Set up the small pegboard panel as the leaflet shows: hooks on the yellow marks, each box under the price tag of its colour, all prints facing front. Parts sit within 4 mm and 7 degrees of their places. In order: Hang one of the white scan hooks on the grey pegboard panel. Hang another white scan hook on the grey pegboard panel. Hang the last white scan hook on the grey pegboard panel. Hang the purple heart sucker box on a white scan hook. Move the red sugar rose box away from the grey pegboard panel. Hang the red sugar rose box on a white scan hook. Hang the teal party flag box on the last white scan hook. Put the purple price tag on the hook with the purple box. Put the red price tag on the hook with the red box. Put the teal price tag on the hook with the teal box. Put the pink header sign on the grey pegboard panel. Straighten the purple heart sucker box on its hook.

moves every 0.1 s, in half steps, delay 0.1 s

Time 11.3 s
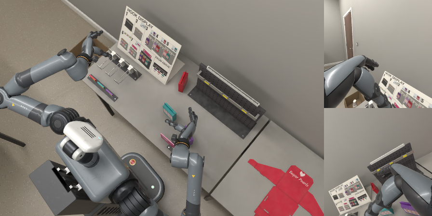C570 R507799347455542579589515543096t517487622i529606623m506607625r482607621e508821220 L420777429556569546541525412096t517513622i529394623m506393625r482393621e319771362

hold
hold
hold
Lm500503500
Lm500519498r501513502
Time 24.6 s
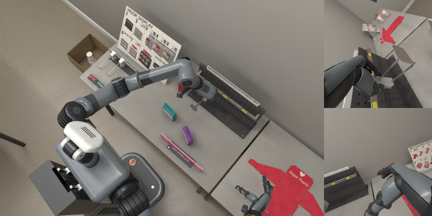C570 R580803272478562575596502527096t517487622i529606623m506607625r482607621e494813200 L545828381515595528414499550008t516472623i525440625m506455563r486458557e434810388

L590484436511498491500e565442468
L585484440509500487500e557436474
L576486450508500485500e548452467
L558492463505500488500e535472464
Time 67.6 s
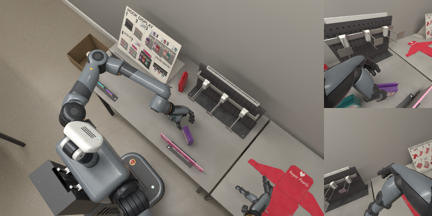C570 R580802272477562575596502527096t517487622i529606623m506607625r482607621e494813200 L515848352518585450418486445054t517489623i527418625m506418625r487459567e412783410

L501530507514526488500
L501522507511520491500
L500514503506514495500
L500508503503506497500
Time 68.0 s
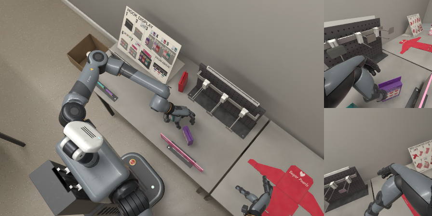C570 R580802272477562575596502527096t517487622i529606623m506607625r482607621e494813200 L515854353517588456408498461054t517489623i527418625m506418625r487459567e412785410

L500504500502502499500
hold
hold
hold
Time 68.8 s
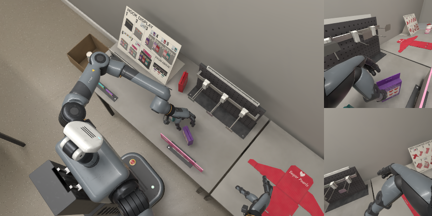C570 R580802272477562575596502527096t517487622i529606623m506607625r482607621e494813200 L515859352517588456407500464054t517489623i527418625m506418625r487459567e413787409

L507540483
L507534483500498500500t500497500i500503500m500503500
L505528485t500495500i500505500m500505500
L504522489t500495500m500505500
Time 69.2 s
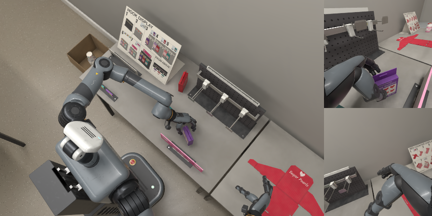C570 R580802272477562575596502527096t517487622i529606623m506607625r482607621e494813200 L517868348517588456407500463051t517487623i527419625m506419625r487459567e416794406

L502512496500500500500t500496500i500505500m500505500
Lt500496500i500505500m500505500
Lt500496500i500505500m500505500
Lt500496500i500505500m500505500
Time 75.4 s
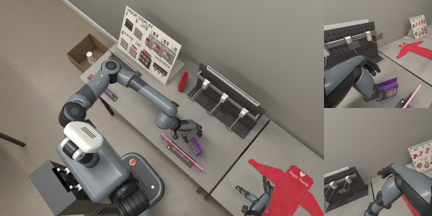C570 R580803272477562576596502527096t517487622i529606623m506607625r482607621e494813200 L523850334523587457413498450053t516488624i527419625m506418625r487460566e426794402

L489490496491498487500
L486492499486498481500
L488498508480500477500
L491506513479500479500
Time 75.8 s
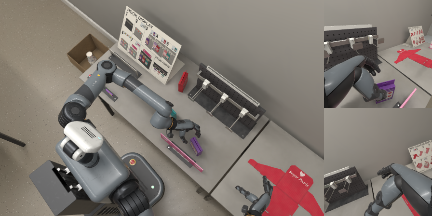C570 R580803272477562576596502527096t517487622i529606623m506607625r482607621e494813200 L521848333533580450414503449053t517488624i527419625m506418625r487460566e420797404

L495510515483502483500
L498510513487502488500
L499510511491500492500
L498510510492502494500
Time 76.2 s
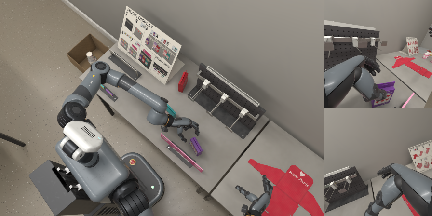C570 R580802272477562575596502527096t517487622i529606623m506607625r482607621e494813200 L521849336541569440414507449053t517488624i527419625m506418625r487460566e411802405

L499514511489502494500
L502522517486504493500
L502538524483506496500e489510499
L504550529479506497500
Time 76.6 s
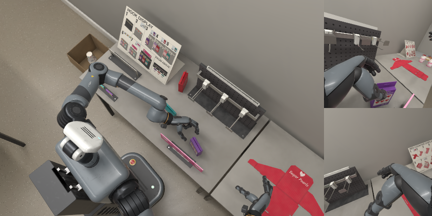C570 R580802272477562576596502527096t517487622i529606623m506607625r482607621e494813200 L521853339542562434413506451053t517488624i527419625m506418625r487460566e407803405

L505548524482506500500
L504534517487504500500
L502518509493502501500
L500508503
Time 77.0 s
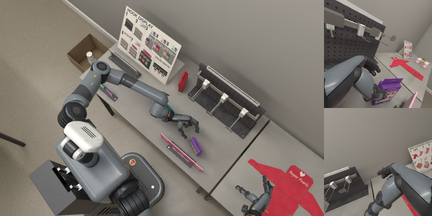C570 R580803272477562575596502527096t517487622i529606623m506607625r482607621e494813200 L522862343540553425412501453053t517488624i527419625m506418625r487460566e410801405

hold
hold
hold
L506508489498500501500
L513518478
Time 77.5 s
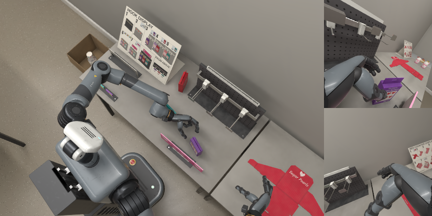C570 R580802272477562575596502527096t517487622i529606623m506607625r482607621e494813200 L522862343540553425411500454053t517488624i527419625m506418625r487460566e411801405

L517526467498502501500
L520528465
L518524466
L515522471t500496500i500503500m500503500
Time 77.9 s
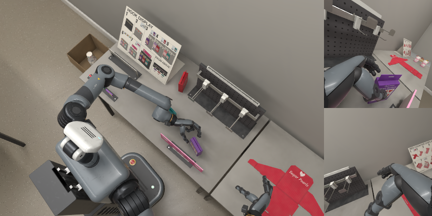C570 R580802272477562575596502527096t517487622i529606623m506607625r482607621e494813200 L525867337538552424411499454053t517488624i527419625m506418625r487460566e415806402

L512518477t500494500i500505500m500505500
L508512482m500506500
L504506489498500501500t500496500i500505500m500506500
L502504496t500496500i500505500m500506500
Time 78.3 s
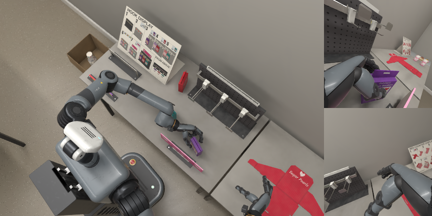C570 R580802272477562575596502527096t517487622i529606623m506607625r482607621e494813200 L528871332538553424411499454044t517483624i526423625m506423625r487460566e418811397

Lt500496500i500505500m500506500
Lt500496500i500505500m500506500
Lt500496500i500505500m500506500
Lt500495500i499505500m500506500
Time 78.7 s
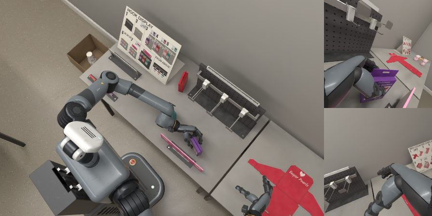C570 R580802272477562575596502527096t517487622i529606623m506607625r482607621e494813200 L528871331538552424411498455033t517479624i526429625m506430625r487460566e419811397

Lt500495500i499505500m500506500
Lt500499500i499505500m500501500
Li499506500m500500499
Lt500493498i500502499m500505498
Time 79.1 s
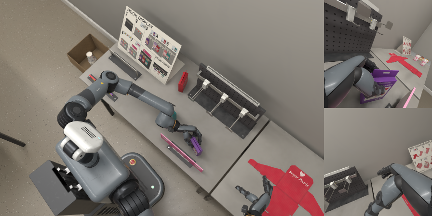C570 R580802272477562575596502527096t517487622i529606623m506607625r482607621e494813200 L528871331538552424411498454025t517477624i525434625m506435626r487460566e419811397

Lt501483496i500505498m500509497r500500498
Lt502475493i499509497m500512496r500500497
L500496500t503474492i499511496m500513495r500500497
L498480501r500500497
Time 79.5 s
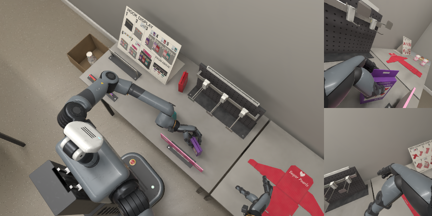C570 R580802272477562575596502527096t517487622i529606623m506607625r482607621e494813200 L528871331538552424411498454023t516475623i525435625m506436625r487460565e419811397

L501462507501498502500t503476493r500500497
L502454530506496510500i499511497r500500497
L502456554511496519500r500500497
L498462559513492521500
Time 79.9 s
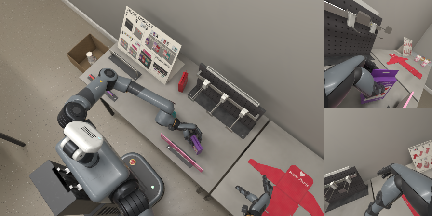C570 R580802272477562576596502527096t517487622i529606623m506607625r482607621e494813200 L528865334537555425412496453022t517474624i525436624m506436625r487460561e418806400

L495468549510490518500r500499498
L492480528505492512500
L492488512504494505500
L490494506505494503500r500499499
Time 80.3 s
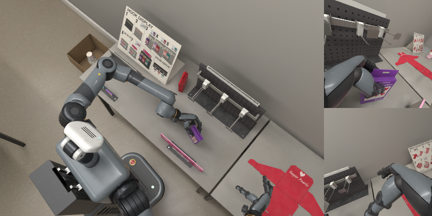C570 R580803272477562576596502527096t517487622i529606623m506607625r482607621e494813200 L527859344534564432416489447022t517474624i525436625m506436625r487459558e419793406

L488494513506490500500
L480490538503486495500
L474486568501482489500
L471484589498480486500
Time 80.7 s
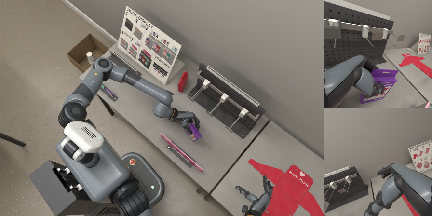C570 R580803272477561576596502527096t517487622i529606623m506607625r482607621e494813200 L525857349540567437420491441022t517474624i525436625m506436625r487458557e413796407

L472482596496480483500
L476482595493484482500
L480484584491486484500e436510500
L485488563494490487500e449518493
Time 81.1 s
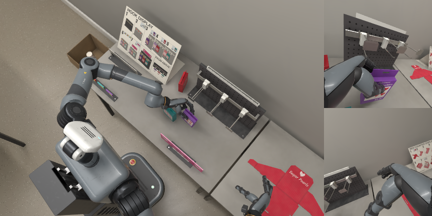C570 R580802272477562575596502527096t517487622i529606623m506607625r482607621e494813200 L519853369555559442429498430022t517474624i525436625m506436625r487458557e397797409

L490494540496494493500e467518492
L496494522499496496500e485512495
hold
hold
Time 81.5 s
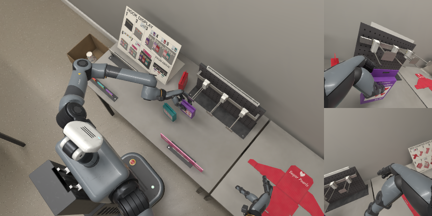C570 R580802272477562575596502527096t517487622i529606623m506607625r482607621e494813200 L517851379562554443433500426022t517474624i525436625m506436625r487458557e389800408

L500500500
hold
hold
hold
L508500509
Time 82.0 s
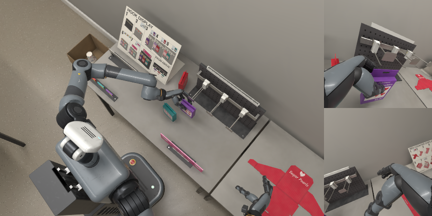C570 R580802272477562575596502527096t517487622i529606623m506607625r482607621e494813200 L517851379563553443433501426022t517474624i525436625m506436625r487458557e389800408

L517502520498498501500
L520502523
L517502520
L514500517
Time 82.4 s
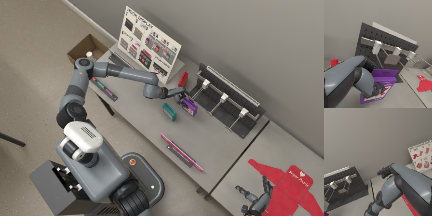C570 R580802272477562575596502527096t517487622i529606623m506607625r482607621e494813200 L520852382563553444433500426022t517474624i525436625m506436625r487458557e392798409

L512500514
L513504515
L519504518
L522504526
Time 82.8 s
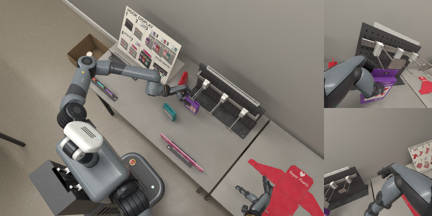C570 R580802272478562575596502527096t517487622i529606623m506607625r482607621e494813200 L523852386563553443433500426022t517474624i525436625m506436625r487458557e396796410

L526502530
L524500527
L518500521
L510500512
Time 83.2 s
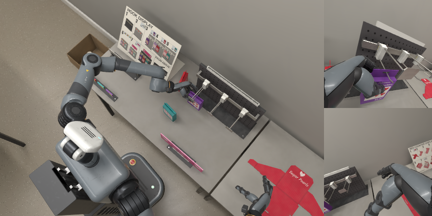C570 R580803272478562575596502527096t517487622i529606623m506607625r482607621e494813200 L528853391563553443433500426022t517474624i525436625m506436625r487458557e403790410

hold
hold
Lm500514494r500499499
hold
hold
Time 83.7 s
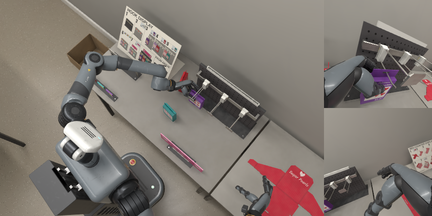C570 R580802272477562575596502527096t517487622i529606623m506607625r482607621e494813200 L530853393563553444433500425022t517474624i525436625m506436625r486457556e405788410

Lt501488497i500506498m500507497
Lt499500500i500500501m500501500r500501501
Lt500501500i500499500m500499500
Lt500501500i500498500m500498500
Lt500501500i500498500m500498500
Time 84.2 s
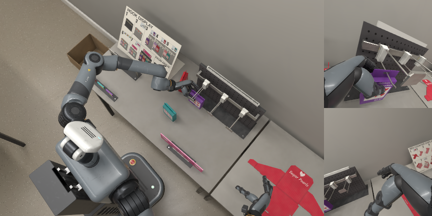C570 R580802272477562575596502527096t517487622i529606623m506607625r482607621e494813200 L530853393563553444433500425025t516476624i525435625m506435625r487458557e405789410

Lt500502500i500497500m500498500
Lt501507500i501492500m500491500r500501503
Li501491500m500490500r500501505
Lt500504500r500502506
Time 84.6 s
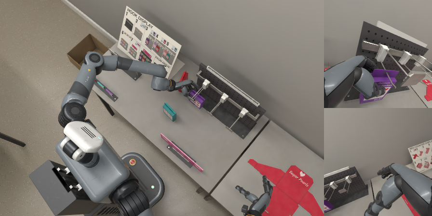C570 R580802272477562575596502527096t517487622i529606623m506607625r482607621e494813200 L530853393563553444433500425032t516479624i526430625m506430625r487458558e405789410

Lr500501505
Lm500500499r500500504
hold
L494494508t500502500i500497500m500498500r500500502
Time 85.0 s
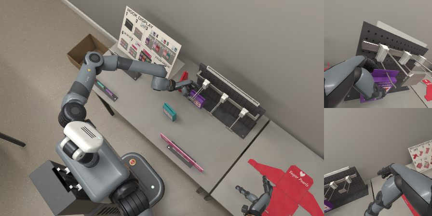C570 R580802272477562575596502527096t517487622i529606623m506607625r482607621e494813200 L530853393563553444433500425043t517483624i526424625m506423625r487460565e405789410

L482484519m500497500
L470474526497498500500t500504500i500496500m500495500
L460466530490496501500t500504500i500497500
L461468526480492501500
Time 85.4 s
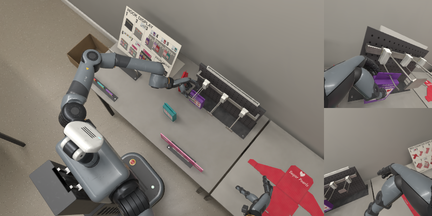C570 R580803272477562575596502527096t517487622i529606623m506607625r482607621e494813200 L526849396563553444434499425048t517485624i526421625m506420625r487460567e403784412

L473474515472488501500
L481484506467486502500
L483488504466484503500
L480486501466484503500
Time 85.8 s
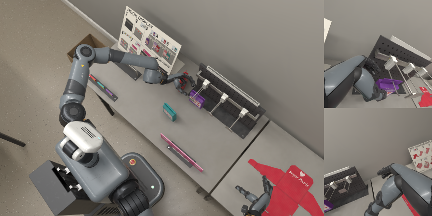C570 R580802272477562576596502527096t517487622i529606623m506607625r482607621e494813200 L520844400568543440441484421053t516488624i527419625m506418625r487460567e398775413

L477488501466484503500
L479488500464484502500
L480490499464484502500
L480492499466484500500
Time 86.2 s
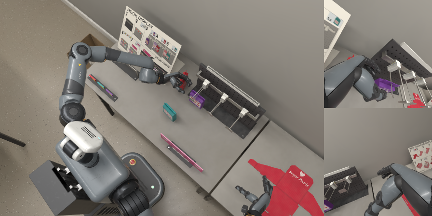C570 R580802272477562576596502527096t517487622i529606623m506607625r482607621e494813200 L516840401575528440451462421053t516488624i527419625m506418625r487460567e394772413

L480494499467482502500
L479494497466482503500
L478494496466484500500
L478494496466484500500
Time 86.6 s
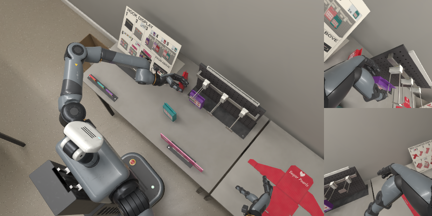C570 R580802272477562575596502527096t517487622i529606623m506607625r482607621e494813200 L512838400582515445462442428053t516488624i527419625m506418625r487460567e389772413

L479496494467482502500
L480496496467482502500
L479498494469484501500
Re499500498 L481496493469484501500e480500496
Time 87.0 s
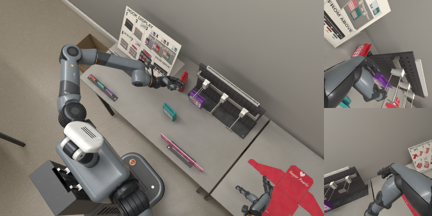C570 R580803272477562576596502527096t517487622i529606623m506607625r482607621e494813200 L507837400589503454472425441053t516488624i527419625m506418625r487460567e382775412

L481500493469482501500e490484501
L481498493469480501500e492482499
L482500497469478503500e489488499
Re501506504 L481500493467480502500e490490498
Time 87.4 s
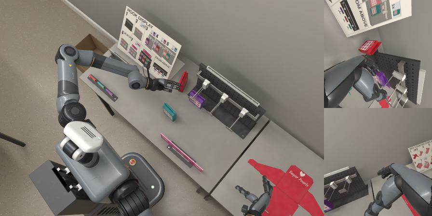C570 R580802272477562575596502527096t517487622i529606623m506607625r482607621e494813200 L503836399594494467479412457053t516488624i527419625m506418625r487460567e379773412

L480498496467480502500
L483498496467480502500
L483500493467478502500
L483500493469478501500
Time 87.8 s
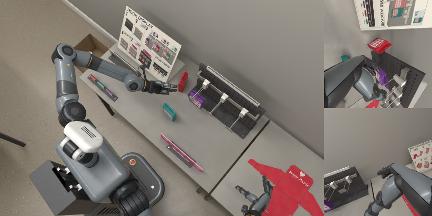C570 R580802272477562575596502527096t517487622i529606623m506607625r482607621e494814201 L499836399598490484487404477053t516488624i527419625m506418625r487460567e377771411

L485500495469478501500
L485502495469478501500
L486502496470478502500
L489502496470478502500
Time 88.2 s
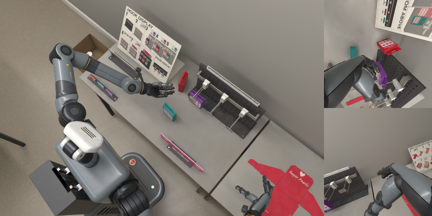C570 R580802272477562575596502527096t517487622i529606623m506607625r482607621e494814201 L496836398599489503489401499053t516488624i527419625m506418625r487460567e375769411

L489502496470478502500
L490504498469476501500
L492504497470476499500
L493504498472476501500
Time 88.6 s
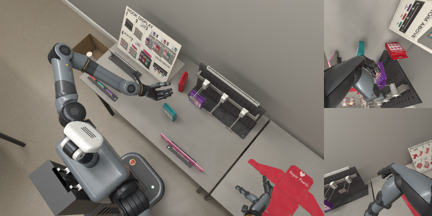C570 R580802272477562575596502527096t517487622i529606623m506607625r482607621e494814201 L493837398597494523489403520053t516488624i527419625m506418625r487460567e374769411

L494504500472476501500
L496504498473476499500
L496504498475476498500
L497504500479480500500
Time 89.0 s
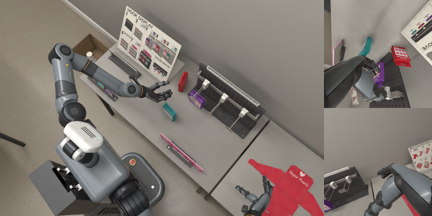C570 R580802272477562575596502527096t517487622i529606623m506607625r482607621e494814201 L492838399591501541484409538053t516488624i527419625m506418625r487460567e374769411

L498504501484488500500
L500502500490492498500
L500502500493494498500
L500502500492492499500
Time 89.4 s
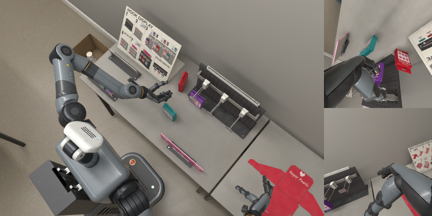C570 R580802272477562575596502527096t517487622i529606623m506607625r482607621e494814201 L491839399586506550479414547053t516488624i527419625m506418625r487460567e375771411

L501504502487488500500
L501506502483482499500
L503506503478478496500
L504510502475476495500
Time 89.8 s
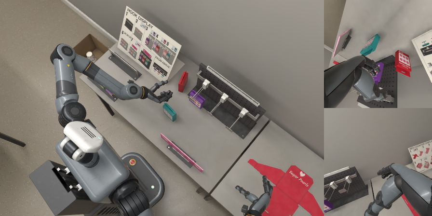C570 R580802272477562575596502527096t517487622i529606623m506607625r482607621e494814201 L492840399582510557474419552053t516488624i527419625m506418625r487460567e376772411

L505512503472474495500
L507512505474472494500
L508512506474472494500
L510514505475474492500e515516503
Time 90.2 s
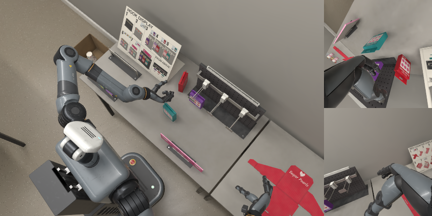C570 R580802272477562575596502527096t517487622i529606623m506607625r482607621e494814201 L492843401570520569459432561053t516488624i527419625m506418625r487460567e378775412

L512516505474474491500
L514518504475474490500
L514520507474474488500
L517520507475476487500
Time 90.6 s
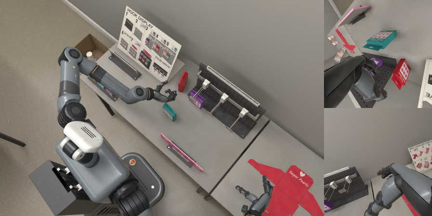C570 R580802272477562575596502527096t517487622i529606623m506607625r482607621e494814201 L494847402556530577443447563053t516488624i527419625m506418625r487460567e381780412

L517522507477476486500
L517524507476476484500
L519526507476476484500
L519526507477476483500
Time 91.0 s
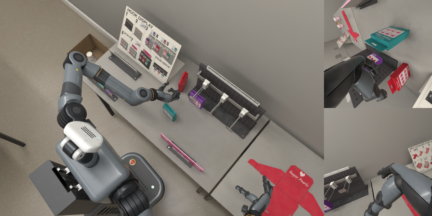C570 R580802272477562575596502527096t517487622i529606623m506607625r482607621e494814201 L498852404545540580427466559053t516488624i527419625m506418625r487460567e384789411

L521528506476476481500
L521530506477478480500
L521530506480482480500
L518528506483484483500e509536487
